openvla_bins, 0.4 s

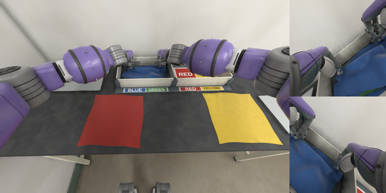R 90 -184 653, -4 37 93, -17 -92 35, 0, tips 16 44 123, 22 51 126, 6 50 125, -13 47 122. L -81 -181 651, 2 36 93, -9 93 -36, 0, tips 17 -35 124, 21 -50 126, 4 -46 125, -13 -47 122. Base. Head 0 54. Camera 470, 0 -58 -81

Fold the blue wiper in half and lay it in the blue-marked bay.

128 128 129 128 128 128 0 127 120 135 129 136 133 128 131 130 128 130 128 128 128 129 128 128 128 0 127 135 134 129 122 132 128 123 130 128 125 128 128 128 128 128 128
